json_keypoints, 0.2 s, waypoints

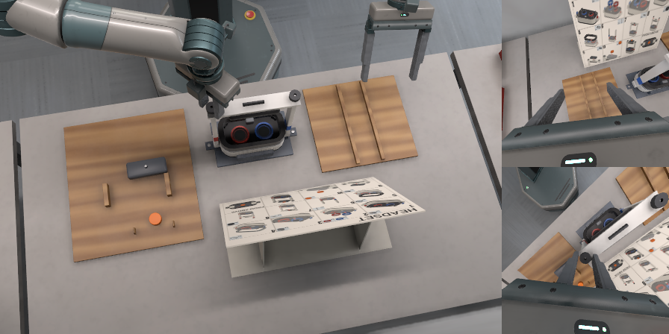R 611 -165 238, 0 0 -100, 85 52 0, 34. L 666 257 222, 55 -18 -82, -30 -95 0, 105. Camera 1052 -258 1218, -27 12 -95, 35 94 2
{"right": {"points": [611.0, -164.8, 358.0, 588.0, -179.0, 238.0, 634.3, -150.6, 238.1]}, "left": {"points": [600.5, 278.1, 320.0, 647.3, 197.1, 222.1, 685.2, 316.4, 221.6]}}

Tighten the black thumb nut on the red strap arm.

{"right": {"points": [611.5, -164.6, 358.0, 601.9, -190.0, 238.0, 620.9, -139.1, 238.1]}, "left": {"points": [600.3, 278.3, 320.0, 647.3, 197.5, 222.2, 684.9, 316.8, 221.7]}}
